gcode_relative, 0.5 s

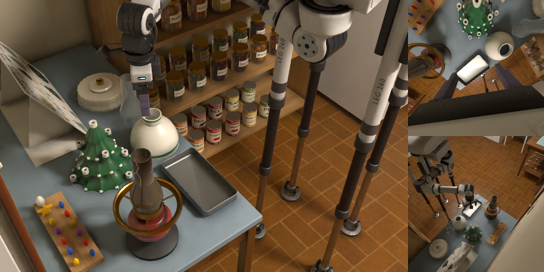R 599 -271 1033, 0 0 -100, -68 -73 0, 85. Camera 1197 402 1774, -56 -45 -70, -63 78 0

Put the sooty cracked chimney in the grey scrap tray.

G91 G1 X76.8 Y68.8 Z62.6
